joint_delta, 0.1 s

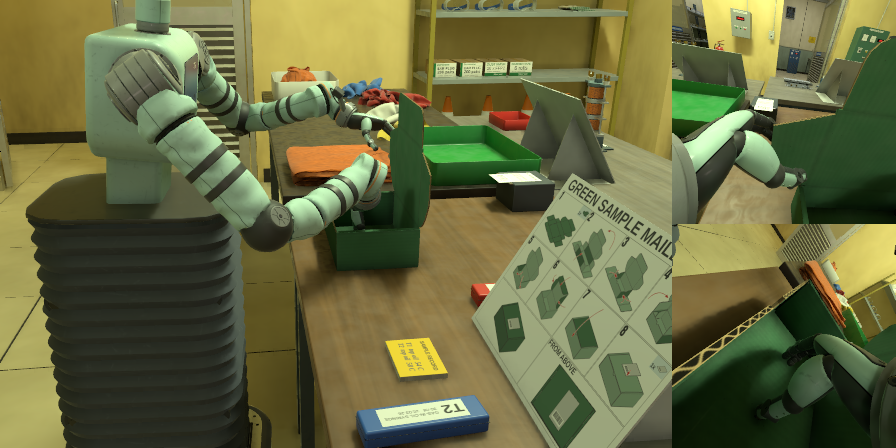R joints 42 17 -41 86 81 -81 -23, 449 24 14, 11 1 -99, -3 100 1, 69, tips 12 -2 104, 17 81 105, 3 78 105. L joints 23 49 -18 120 50 -60 105, 522 181 188, 31 -75 -59, -92 -38 0, 44, tips 12 -11 104, 18 -67 105, 3 -68 105. Torso joints 255. Base. Camera 298 -1348 564, 6 93 -35, 100 -7 0

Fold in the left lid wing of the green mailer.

R497496497488492505492499t501501500i501499500m500501500 L454493512564467466541499t500500500i500500500m500499500 B500500500
